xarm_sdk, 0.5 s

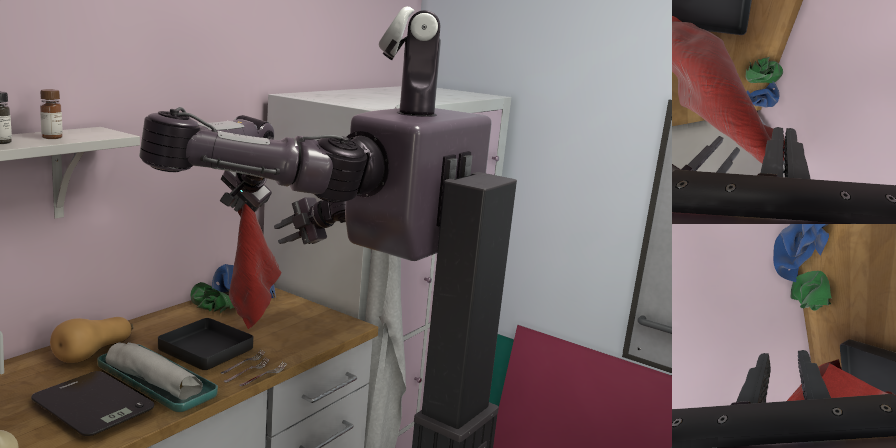R 494 -86 1150, 84 14 -52, -53 12 -84, 30. L 492 77 1254, 67 -34 -66, 74 29 60, 2. Base. Camera -760 1257 1708, 60 -75 -27, -77 -64 6
right.set_servo_cartesian([493.6, -85.6, 1150.5, -121.7, 10.3, -86.5])
right.set_gripper_position(228)
left.set_servo_cartesian([492.3, 76.8, 1254.1, 137.6, 26.5, 89.1])
left.set_gripper_position(14)
base.move(0.0, 0.0, 0.0)

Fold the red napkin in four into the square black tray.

right.set_servo_cartesian([466.4, -95.4, 1143.3, -121.0, 15.2, -87.6])
right.set_gripper_position(282)
left.set_servo_cartesian([492.7, 79.9, 1268.1, 136.6, 26.5, 89.0])
left.set_gripper_position(22)
